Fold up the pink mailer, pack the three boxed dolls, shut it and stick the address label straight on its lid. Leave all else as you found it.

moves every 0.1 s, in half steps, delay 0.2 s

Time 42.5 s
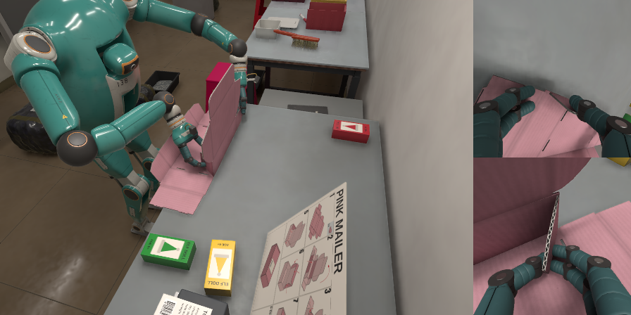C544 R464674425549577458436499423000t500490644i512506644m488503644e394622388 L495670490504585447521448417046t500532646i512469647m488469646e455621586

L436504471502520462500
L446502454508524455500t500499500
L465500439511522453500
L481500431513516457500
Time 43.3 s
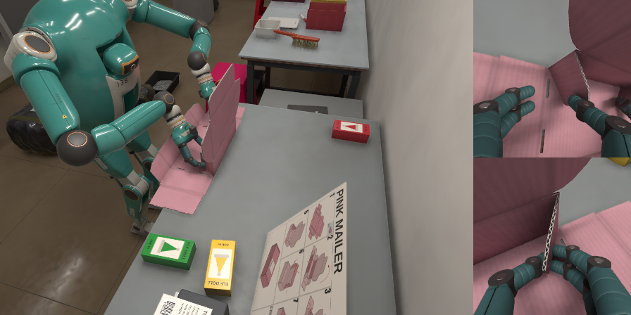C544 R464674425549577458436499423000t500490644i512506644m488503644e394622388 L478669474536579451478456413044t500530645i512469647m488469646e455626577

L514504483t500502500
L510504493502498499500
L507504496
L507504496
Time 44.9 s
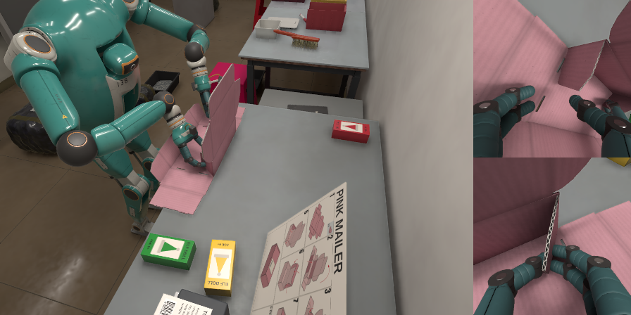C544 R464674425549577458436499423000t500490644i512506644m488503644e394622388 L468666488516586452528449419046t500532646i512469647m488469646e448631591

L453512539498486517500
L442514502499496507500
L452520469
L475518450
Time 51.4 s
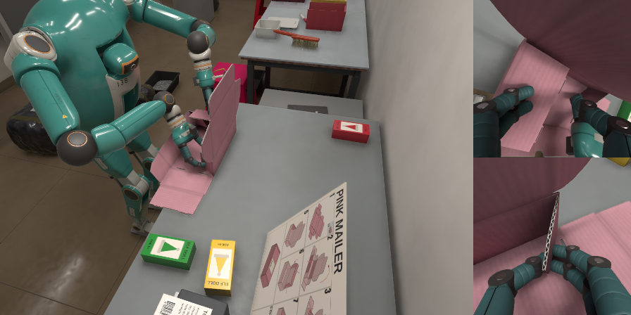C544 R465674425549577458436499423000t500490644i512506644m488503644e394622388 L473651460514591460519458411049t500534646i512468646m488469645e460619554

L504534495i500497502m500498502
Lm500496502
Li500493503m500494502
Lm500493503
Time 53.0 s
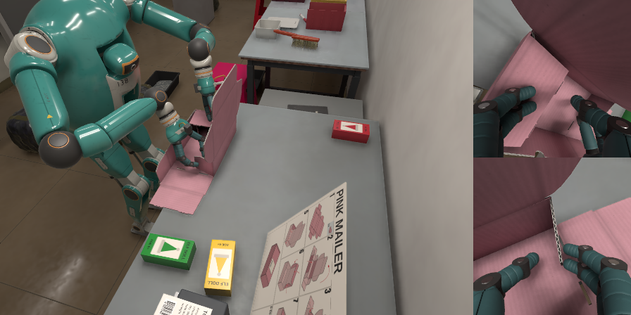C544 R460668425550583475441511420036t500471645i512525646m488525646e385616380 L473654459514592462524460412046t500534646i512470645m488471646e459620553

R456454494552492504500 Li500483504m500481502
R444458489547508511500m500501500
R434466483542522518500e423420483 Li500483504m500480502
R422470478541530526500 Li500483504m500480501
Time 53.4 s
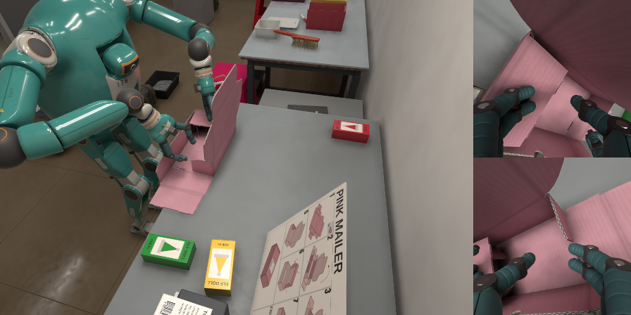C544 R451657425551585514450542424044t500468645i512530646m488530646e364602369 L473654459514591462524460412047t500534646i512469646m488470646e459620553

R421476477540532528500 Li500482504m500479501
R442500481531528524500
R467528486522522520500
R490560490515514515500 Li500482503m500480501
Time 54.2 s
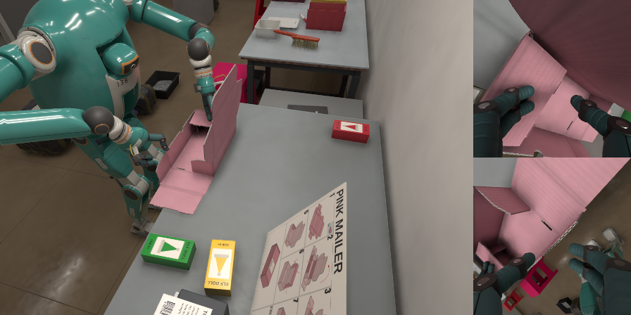C544 R430660420535586537419548467044t500468645i512530646m488530646e346587367 L473654459514591462524460412048t500534646i512468646m488468647e459619553

R559506484487466489500 Lm500478501
R569496501485458485500 Li500480503
R565496519484456488500
R559496538484452491500
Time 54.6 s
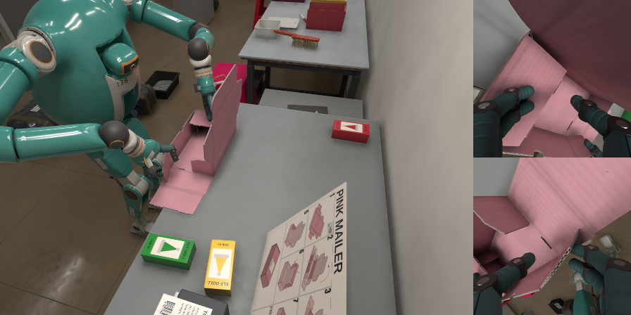C544 R439666416534586538425549455045t500468645i512531647m488530646e352597367 L473654459514591462524460412049t500534646i512468647m488468647e459619553

R548498551483450493500i500498500 Lm500478500
R533502562482452496500
R520504566483458498500 Li500480502m500478500
R506506570485462501500m500498500
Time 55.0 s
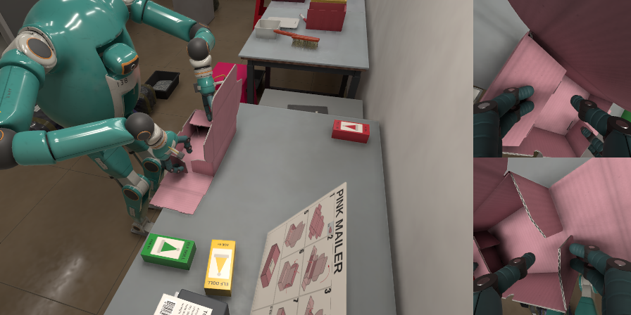C544 R450665423527588538450547427046t500468645i512531647m488532647e367605370 L473654459514591462524460412049t500534646i512468647m488468647e459619553

R493508567488468502500m500497500
R487508552489478501500
R485506535494484501500i500501500m500497500 Lm500479501
R488504520496492502500 Li500480503
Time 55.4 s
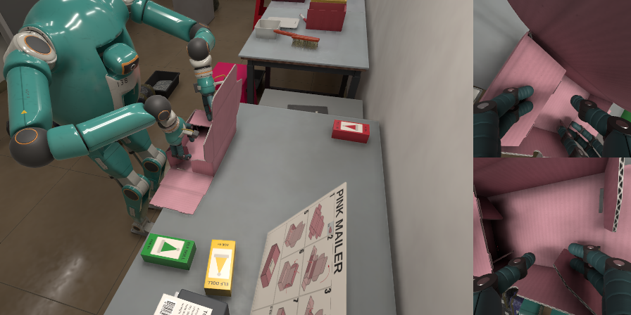C544 R451666439516593533477536410045t500468645i512530647m488532647e382609376 L473654458514591462524460412050t500534646i512467646m488466646e459619553

R497502506500500500500 Li500480502
R511486474506512499500
R522466440515526499500
R509448425527534495500e425458463
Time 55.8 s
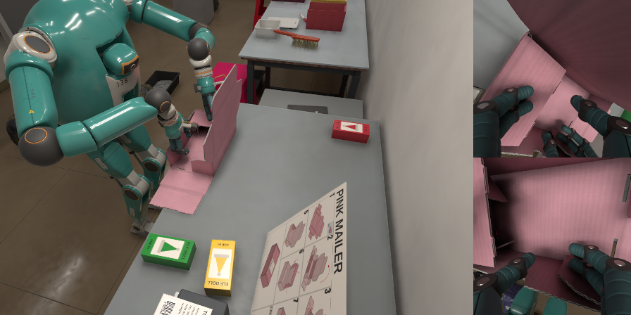C544 R448666443514594531481534408045t500468645i512531647m488530647e383610376 L473654458514591462524460412050t500534646i512467646m488466646e459619553

R487442421534540491500
R462458413533542494500m500501500 Lm500480502
R447478406529542498500 Li500479503
R436496403527542504500
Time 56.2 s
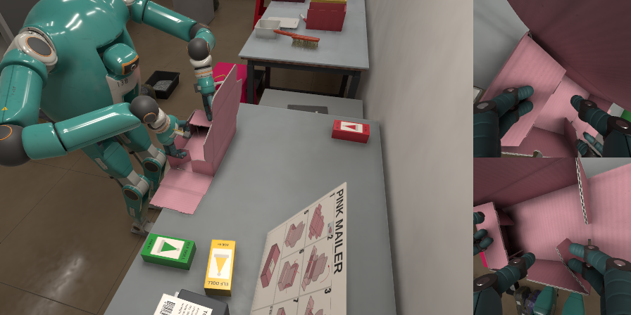C544 R449656429526586543462550422044t500468645i512531647m488529647e367602369 L473654458514591462524460412050t500534646i512467646m488466646e459619553

R436504407525540505500
R462504443515526503500
R491504482 Li500479502
hold
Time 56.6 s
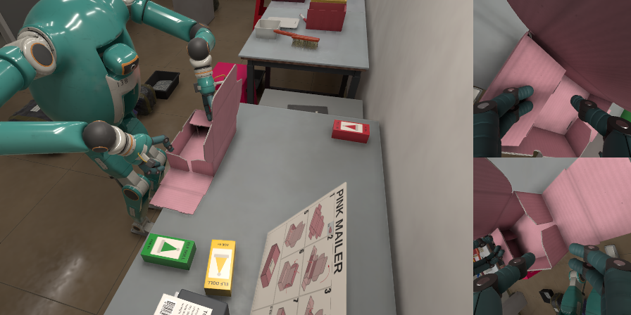C544 R435653407542577549440563452045t500468645i512531647m488530647e341583367 L473654458514591462524460412050t500534646i512467647m488466647e459619553

hold
Lm500481502
R504502498
R485516481505510504500t500498500i500502500m500503500
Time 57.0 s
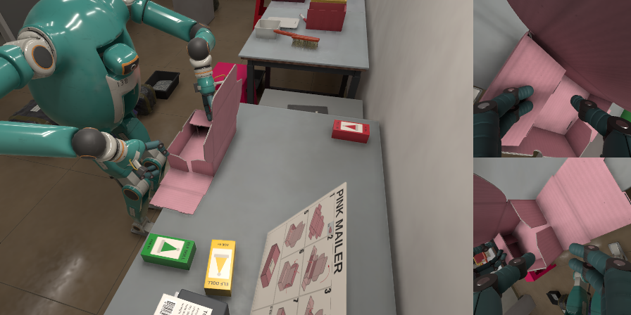C544 R435653406542576549439564453045t500468645i512531647m488530647e341583367 L473654458514591462524460412050t500534646i512467647m488466647e459619553

R452542453513528511500
R439564442517536514500t500498500
R452574449514530513500
R474580464509520509500
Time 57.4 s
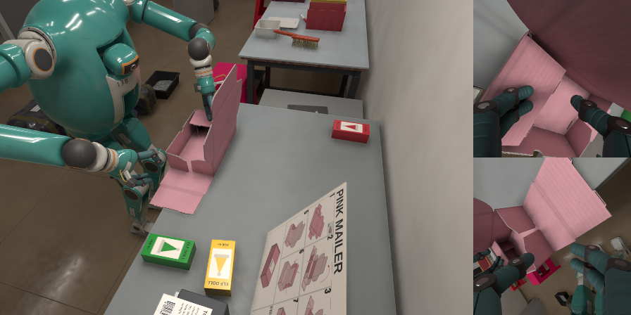C544 R428659400544576548430563466048t500467645i512532647m488532647e338580368 L473654458514591462524460412050t500534646i512467647m488466647e459619553

R495584482
R519570492 Li500479501
R545536494 Lm500482502
R555504493
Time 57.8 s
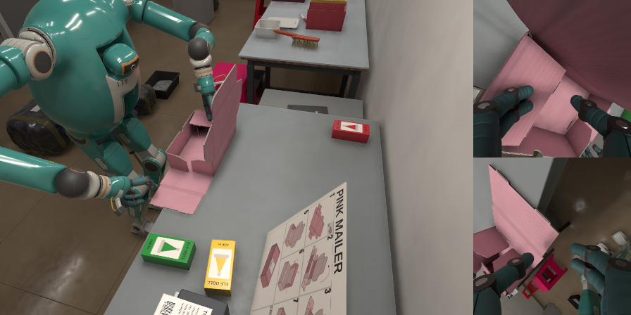C544 R424677394547575547424561479049t500466645i512532647m488533647e335592368 L473654458514591462524460412050t500534646i512467647m488466647e459619553

R552482495499496498500
R536462499499490494500
R521440505498482488500
R515428510495474482500
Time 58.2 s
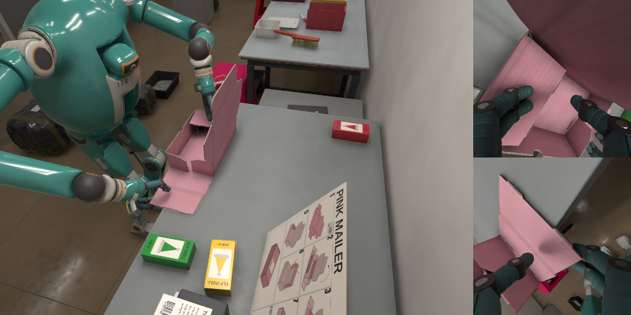C544 R434674393547574549426563476049t500466645i512532647m488534647e340597367 L473654458514591462524460412050t500534646i512467647m488466647e459619553

R518428517491468480500m500499500
R528430526489466479500e512480498
R532434535486464478500m500497499e517484498
R537442544480466479500m500496499
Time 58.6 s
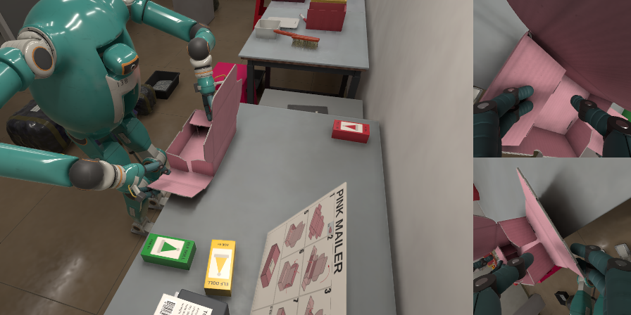C544 R437660396546571554441570459050t500466645i512533647m488535647e340592367 L473654458514591462524460412050t500534646i512467647m488466647e459619553

R541450551473474483500
R539462561469480489500m500496499
R537470569468484492500 Lm500483502
R533480573468486495500m500496500
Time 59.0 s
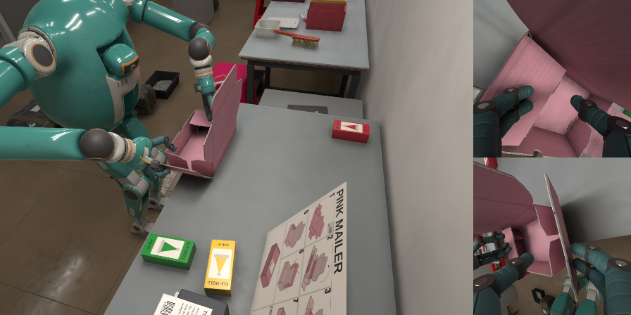C544 R444648406544574551463567436050t500466645i512533647m488534646e345589367 L473654458514591462524460412050t500534646i512467647m488466647e459619553

R528488578467488497500
R527498572474498503500
R531504561490516510500
R532512551502530517500
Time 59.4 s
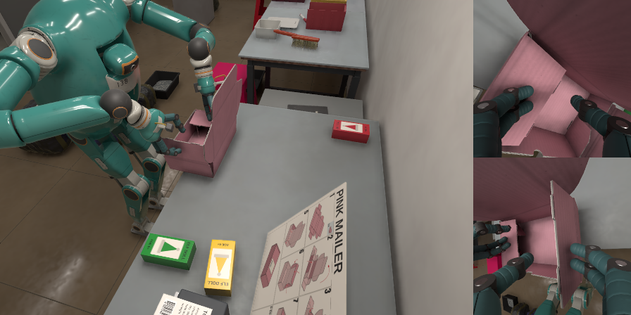C544 R450643422543583536472550418049t500466645i512533647m488532646e356590367 L473654458514591462524460412050t500534646i512467647m488467647e459619553

R534522545510538522500m500498500
R532534537511542524500
R527546529511544524500m500494500
R518542517509534518500
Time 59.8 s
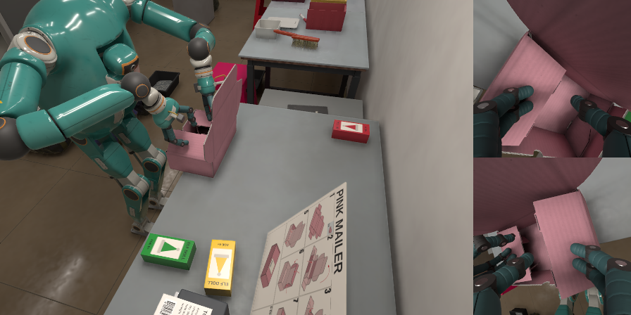C544 R456646432538588527448545427050t500466645i512533647m488535647e372598370 L473654458514592462524460412050t500534646i512467647m488467647e459619553

R510524506 Li500478501
R504510500502504504500
Rm500501500
Rm500502500
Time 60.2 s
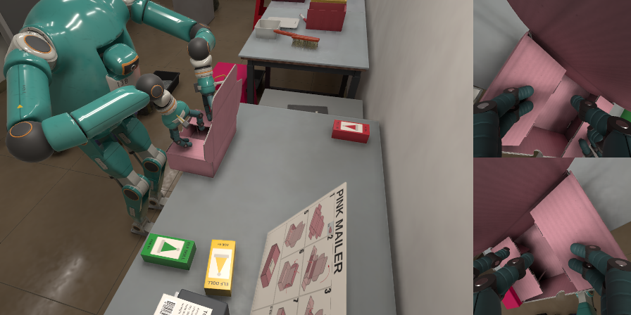C544 R458652436534591524431542441047t500466645i512533647m488529647e381604374 L473654458514591462524460412050t500534646i512467647m488467647e459619553

R503496494499496498500t500497500i500503500m500505500
R499462469495480487500m500507500
R497430440489464476500m500508500
R490436422487462475500
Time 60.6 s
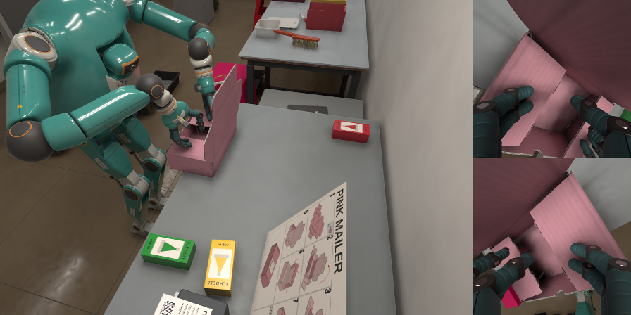C544 R458651435534591525434542438050t500465645i512534647m488530646e381603374 L473654459514591462524460412050t500534646i512467647m488467647e459619553

R479460411490468481500m500504500
R469488401492476486500m500502501 Lm500484502
R463508393493482490500m500499500
R461516389493484492500m500498500
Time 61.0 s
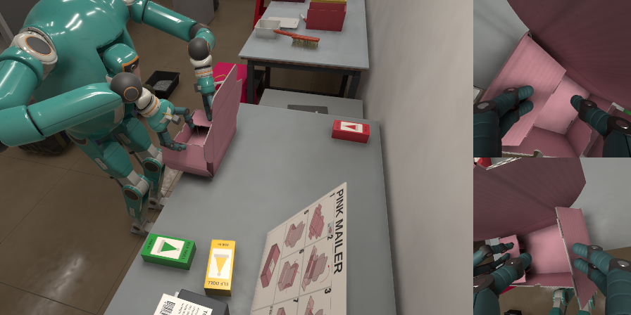C544 R454639417543586527459545421056t500464645i512535647m488538646e365592368 L473654459514591462524460412050t500534646i512467647m488467647e459619553

R463520393493484492500m500497500
R471534413495486491500
R482552441498488492500m500499500
R496568475501490493500e495520498
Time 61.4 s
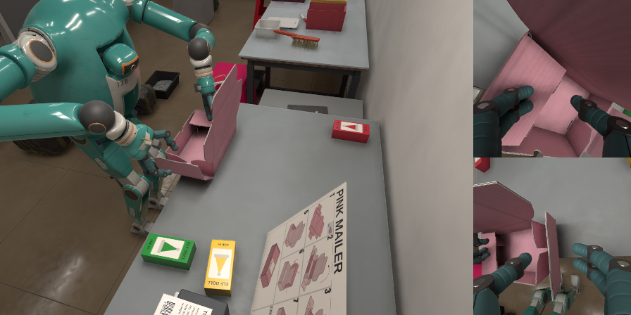C544 R446642394545584529472544415055t500463645i512535647m488536646e348582367 L473654459514591462524460412050t500534646i512467647m488467647e459619553

R508572507502492492500
R518546538500496496500
R523512560497498499500 Li500477501m500483502
R528494573496500500500
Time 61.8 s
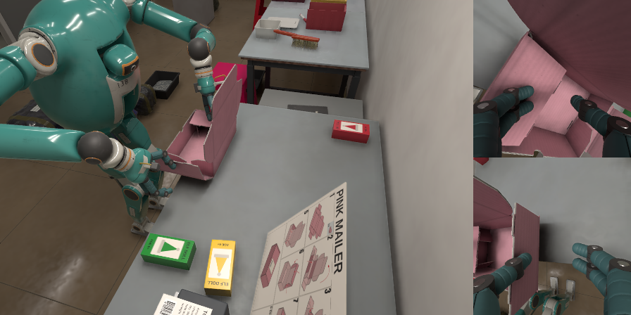C544 R445656393548581533480546414055t500463645i512535647m488536647e346587367 L473654459514592462524460412050t500534646i512467646m488467646e460620553

R527492576495500503500
R527494576494500506500
R526500570490500507500 Lm500484502
R524508562487500509500
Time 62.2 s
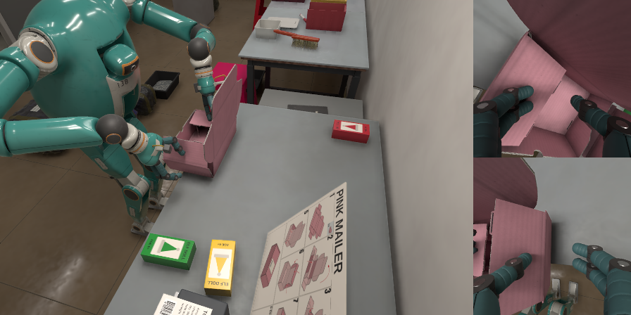C544 R451654409547583529480543412054t500464645i512535647m488536647e354592367 L473654458514591462524460412050t500534646i512467646m488467646e460620553

R521512552485500510500
R513510532490500507500t500499501 Li500477501
Rt500498501
R504504498498500501500
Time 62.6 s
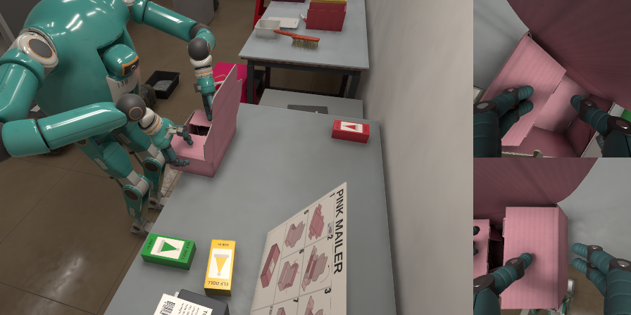C544 R454655420542588521478533408054t500464645i512535647m488536647e366599368 L473654459514591462524460412050t500534646i512467646m488467646e460620553

hold
hold
R506524506489500508500t500504500i500496500m500496500
R507542512477500517500t500505500i500495500m500495500
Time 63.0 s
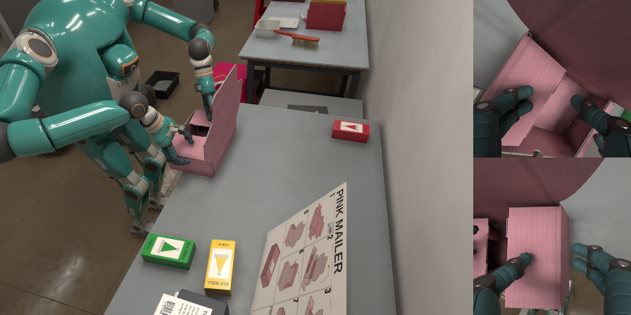C544 R454655420542588521478532408055t500463646i512535647m488536647e366599368 L473654458514591462524460412050t500534646i512467646m488467646e460620553

R505550509475502518500i500495500m500495500e554524521
R502550499478504514500t500506499i500495500m500495500
R500542496482506509500t500506500i500495500m500495500 Li500476501
R500538496482506509500t500501500i500495500m500495500 Lm500485502
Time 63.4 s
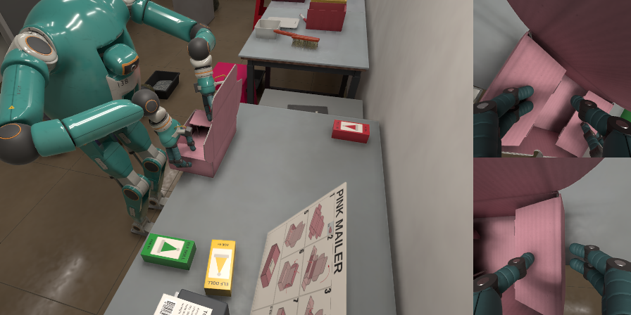C544 R454664421533594505474514404045t500468646i512530647m488530647e376604372 L473654458514591462524460412050t500534646i512467646m488466646e459619553

R503528496482506509500t500498500i500495500m500495500
R506520499484506509500i500495500m500495500
R505516502484504509500i500495500m500495500
R505516502483504507500i500495500m500495500
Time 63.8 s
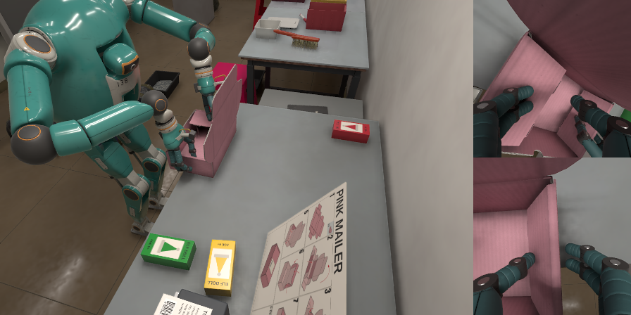C544 R454669421527596493470501405039t500468645i512524647m488524647e383607375 L473654458514591462524460412050t500534646i512467646m488467646e459619553

R504512500487504505500t500500501i500495500m500495500
R504508500493504504500i500495500m500495500
R504506498496502502500i500495500m500495500
Rt500501500i500499500m500499500
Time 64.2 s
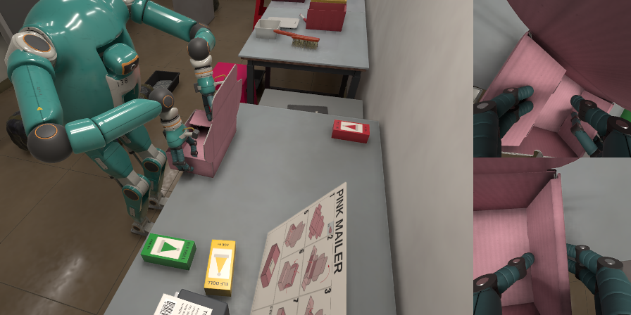C544 R455671421523596483467491406034t500467646i512519647m488519647e388609378 L473654458514591462524460412050t500534646i512467646m488467646e459619553

R503504496502498499500t500512497i500493497m500494497
R503504496506498499500t500522493i500487494m500487494
R502504495508498498500t500528490i500481492m500481492
R502502495510498497500t500520492i500483493
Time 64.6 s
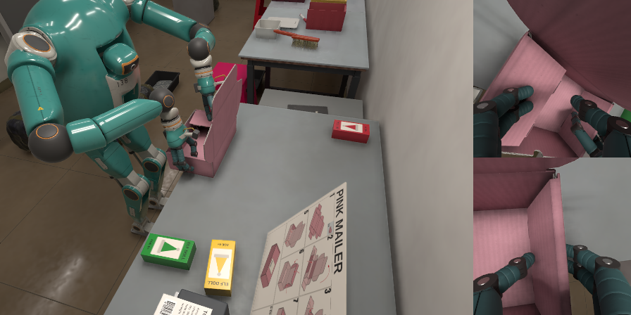C544 R454671420524596484467492406023t500474644i512515645m488515645e387609378 L473654458514591462524460412050t500534646i512467646m488467646e459619553

R502500495510496497500t500520493i500480493m500481493 Lm500485503
R502500495510496497500
R502500495510498497500t500521492
R502500495510498497500t500520492i500483493m500484494 Li500476501
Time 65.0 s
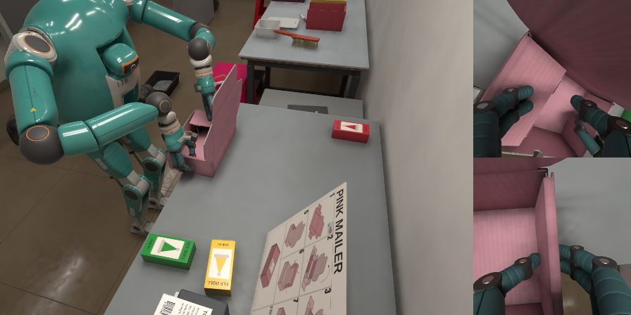C544 R454672419526596490469498405015t500478643i512511644m488511644e384608376 L473654458514591462524460412050t500534646i512467646m488467646e459619553

R503498496510496497500t500519492i500484493m500484494
R503498496512496496500i500484493m500484494
R503500496512496496500
R502500495510498497500t500518492
